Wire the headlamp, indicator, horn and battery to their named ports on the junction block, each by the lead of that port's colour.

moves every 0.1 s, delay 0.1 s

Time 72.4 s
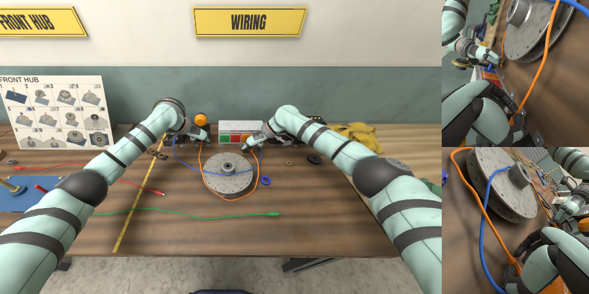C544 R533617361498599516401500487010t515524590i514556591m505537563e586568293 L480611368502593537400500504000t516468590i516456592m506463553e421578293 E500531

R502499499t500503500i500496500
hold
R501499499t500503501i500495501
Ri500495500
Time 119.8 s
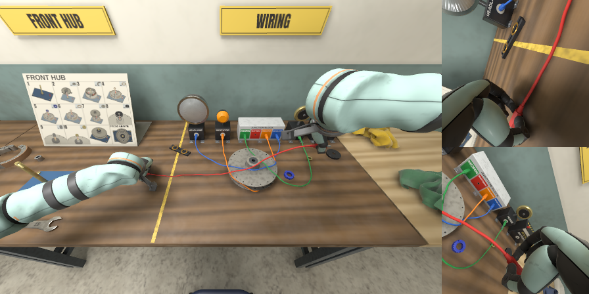C544 R564568318536593489529500596002t515528591i515547592m506538553e611522272 L429618332463593504490500401002t515472589i516452591m505464559e381575264 E500531

hold
Lm500500498
Lm500499499
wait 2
L499499499
hold
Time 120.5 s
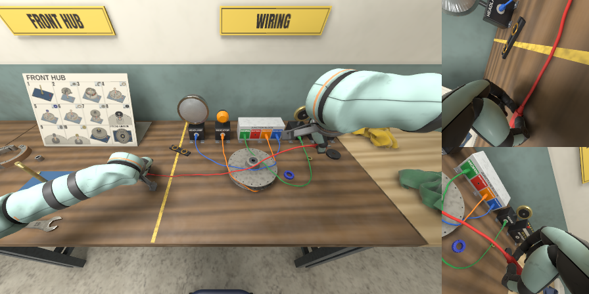C544 R564568318536593489529500596002t515528591i515547592m506538553e611522272 L429618332463593504490500401003t515473590i515452592m505463556e381575264 E500531

hold
hold
R499496499500499500500 L500493499500501500500t500496498i501505498
R498494499500498500500 L501484499t500494498i501506497m500500498
R498492500500496501500 L503472499500502500500t500493498i501507497
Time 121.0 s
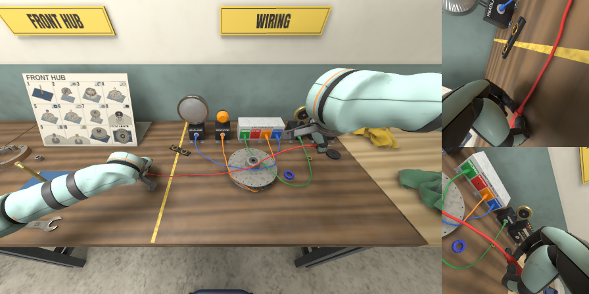C544 R563567318536593490528500596002t515528591i515547592m506538553e611522272 L429615332463593504489500401002t515473590i515453592m505463556e381573264 E500531

R498489500500494501500 L504462499500504500500m500500498
R496487501500493501500 L505453499499506499500m500499498
R494486501499490501500 L507448498499507499500t501494497
R492485502499487501500 L509447498499509499500t501492496i502508495
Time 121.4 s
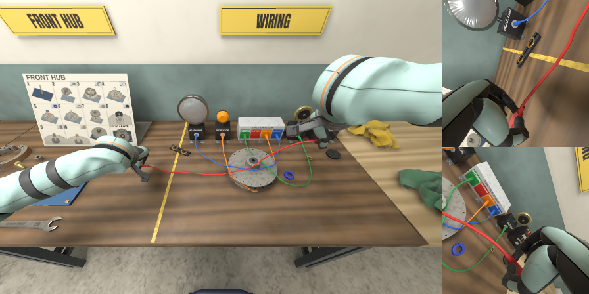C544 R562563319536593493518501598002t515528591i515547592m506538553e612522271 L431599332464593506482500402002t514472591i515453592m505462554e380563266 E500531

R491485503500486502500 L510448499499510499500t501491496i502509494
R490486504500484502500 L511450499499511498500t501490495i502511493
R489487504499482502500 L512454498499512498500t501491496i501510494
R488489504499482502500 L512459498499513498500t501494498i500507496
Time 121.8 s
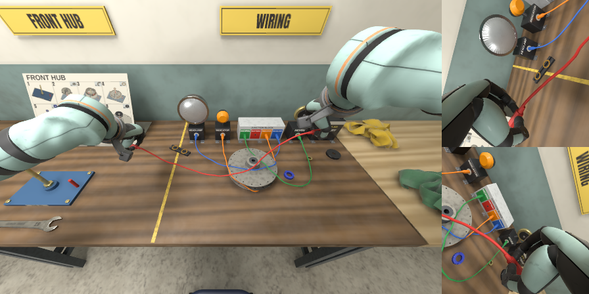C544 R557557321535594500495502600002t515528591i515547592m506538553e613525271 L435577332467594511466499406002t514472590i517453592m505462553e380553269 E500531

R488490504500482502500 L513464499499513498500i498506496
R488491504500482503500 L513470499499513498500e508495510
R488492505499482503500e500514506 L513474498499513498500e508498510
R488494505499482502500 L513478498499512498500
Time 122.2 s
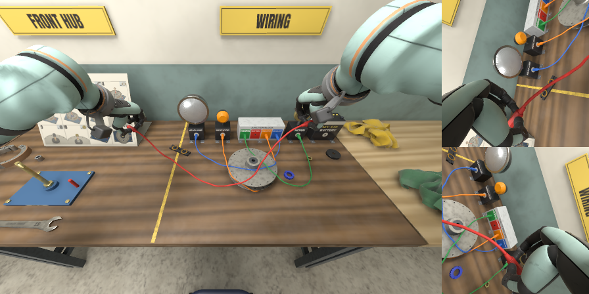C544 R552553323530595508467502594002t514528591i515547592m506538553e614529272 L441563332472595515448498415002t514472590i516453592m505462553e383549272 E500531

R488494505500482502500 L514481499499512499500
R487494505500482502500 L514483498499513498500
R487495505499482502500 L514485498499513498500
R487496505499482502500 L514488499499512498500
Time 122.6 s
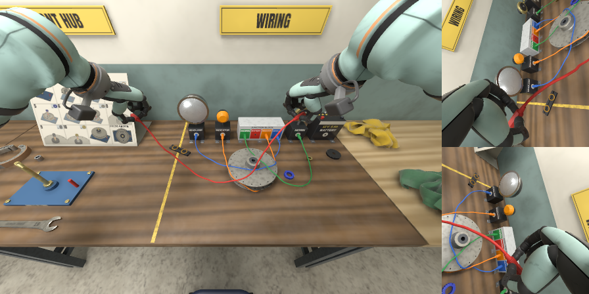C544 R545551327523596515439502580002t514528591i515547592m506538553e613534275 L448554331479596518431498428002t514472591i515453592m505462553e386547275 E500531

R487497506500482502500 L515490499499512498500
R487497506500482503500 L514491498499513498500
R488497505500483503500 L513492498499512498500
R490498504500486502500 L511494498500509499500
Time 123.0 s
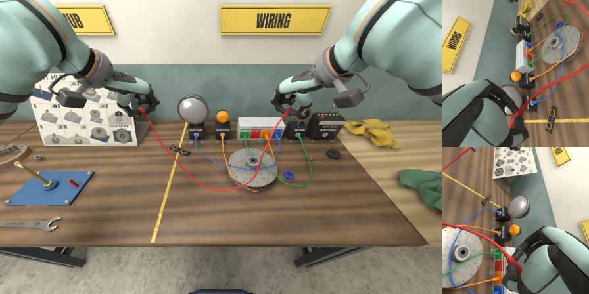C545 R540550330516597519422500563002t514528591i515547592m506538553e611539279 L454551331484597520419499441002t514472591i515453592m505462553e389548279 E500531

R493498502500490501500 L508496498500507499500
R496498500 L504497499
R498498499500499500500 L501499499500501500500
L500499498
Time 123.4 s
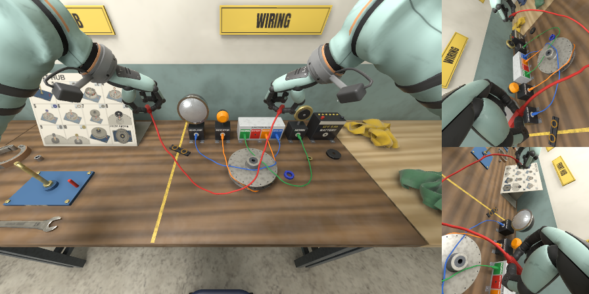C545 R537550331512597521415500553002t514528591i515547592m506538553e609540280 L457550331487597521415500448002t514472591i515453592m505462553e391548280 E500531

hold
hold
hold
hold
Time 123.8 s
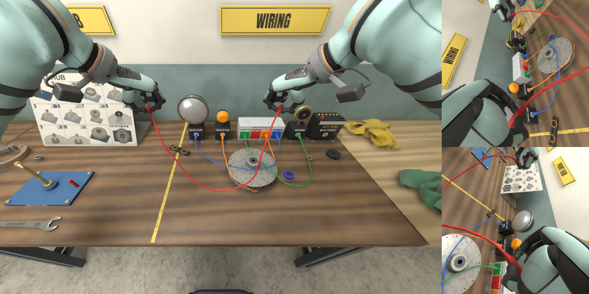C544 R537550331512597521415500553002t514528591i515547592m506538553e609540280 L457550331487597521415500448002t514472591i515453592m505462553e391548280 E500531

B500498500
B500490500
B501479500
B501468500
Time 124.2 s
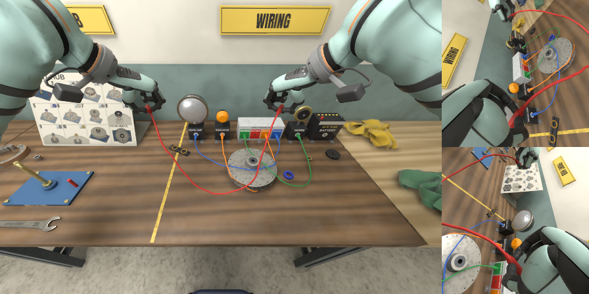C544 R537550331513597521415500553002t514528591i515547592m506538553e612540280 L458550331488597521415501448002t514472591i515453592m505462553e393548281 E500531

B501458500
B502450500
B502444500
B502439500
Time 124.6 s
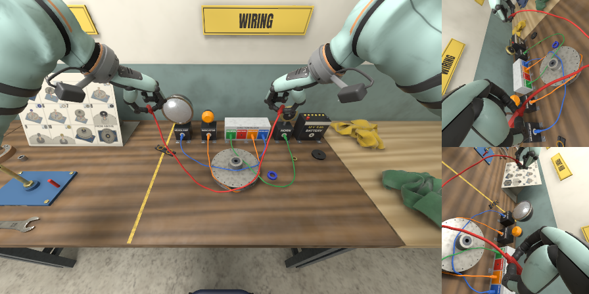C544 R537550331512597521415500553002t514528591i515547592m506538553e610540280 L457550331487597521415500448002t514472591i515453592m505462553e391548281 E500531

B503436500
B503435500
B502436500
L501498499 B502439500
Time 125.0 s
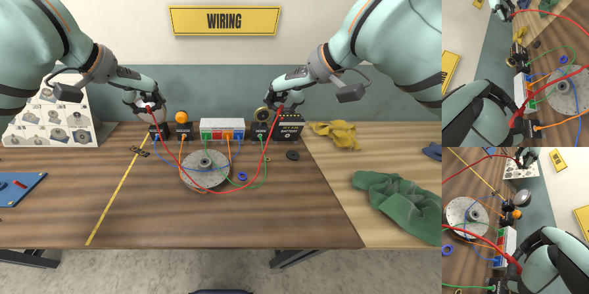C545 R537550331513597521415500553002t514528591i515547592m506538553e612540280 L457550331487597521415500448002t514472591i515453592m505462553e394548280 E500531

B502444500
Lt502494498 B502450500
B501458500
B501468500
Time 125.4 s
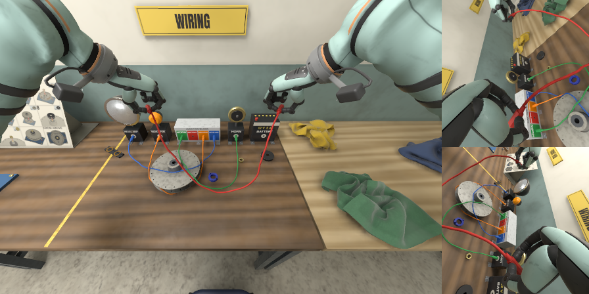C544 R536550331512597521415499553002t514528591i515547592m506538553e610540280 L457550331487597521415500448002t515472591i515453592m505462553e392548280 E500531

B501478500
B500489500
hold
hold
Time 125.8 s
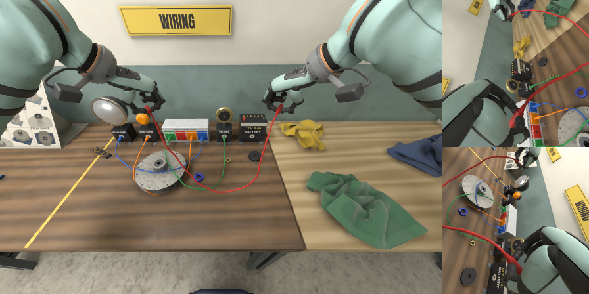C545 R536550331512597521415500553002t514528591i515547592m506538553e608540280 L456550331487597521415500448002t515472591i515453592m505462553e390548280 E500531

hold
R502499499
Ri503486490
hold
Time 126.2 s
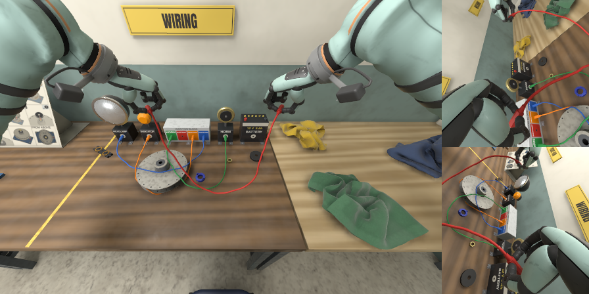C544 R537550331513597521415500553002t514528591i515547592m506538553e609540280 L457550331487597521415500448002t515472591i515453592m505462553e391548280 E500531

hold
hold
hold
hold
